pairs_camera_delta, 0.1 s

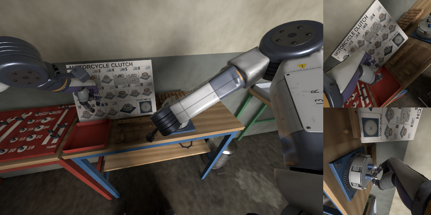R 79 23 540, 65 21 73, -47 -64 60, 0, tips 16 35 125, 21 56 125, 6 44 67, -10 42 60, -22 40 54. L -252 -6 425, 0 76 66, -9 65 -75, 11, tips 15 -28 124, 15 -66 126, 7 -43 74, -10 -40 66, -22 -39 59. Base. Camera 1306, 0 -76 -65

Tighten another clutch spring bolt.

R: position x=-2 y=+4 z=+2 rotation rx=-0.4 ry=+2.6 rz=+2.2 grip=-1 thumb thumb_x=+4 thumb_y=+25 thumb_z=-10 index index_x=-1 index_y=-23 index_z=-11 middle middle_x=+0 middle_y=+0 middle_z=-1 ring ring_x=+0 ring_y=+0 ring_z=+0 little little_x=+0 little_y=+0 little_z=-1 | L: position x=-1 y=+0 z=+1 rotation rx=-0.1 ry=+0.0 rz=+0.0 grip=+1 thumb thumb_x=+0 thumb_y=+0 thumb_z=+0 index index_x=+0 index_y=+0 index_z=+0 middle middle_x=+0 middle_y=+0 middle_z=+0 ring ring_x=+0 ring_y=+0 ring_z=+0 little little_x=+1 little_y=+0 little_z=+0 | base forward=+0 left=+0 turn_left=+0.0
